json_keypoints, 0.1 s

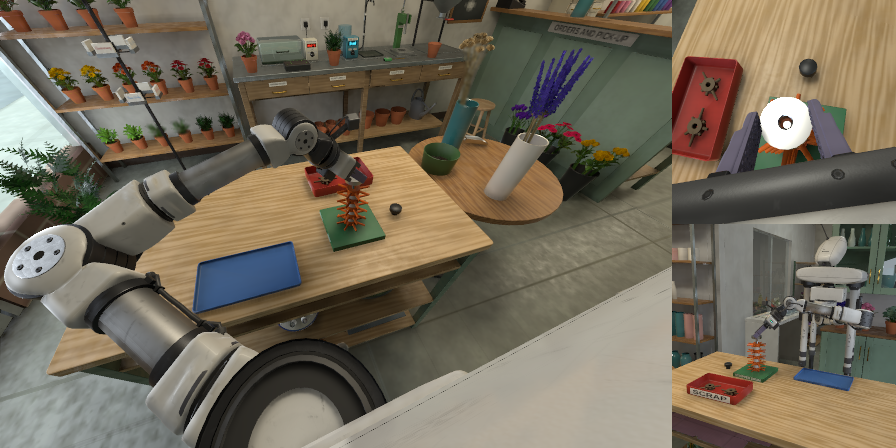R 683 -248 210, 22 -67 -71, -95 -32 0, 47. Base. Camera 243 -28 561, 62 -24 -75, -36 -93 0
{"arm": {"points": [656.3, -168.1, 295.7, 714.4, -237.7, 210.3, 651.0, -258.7, 210.5]}, "base": [0.0, 0.0, 0.000]}

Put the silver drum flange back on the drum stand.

{"arm": {"points": [655.6, -167.7, 282.7, 709.1, -239.0, 197.5, 655.1, -257.0, 197.6]}}
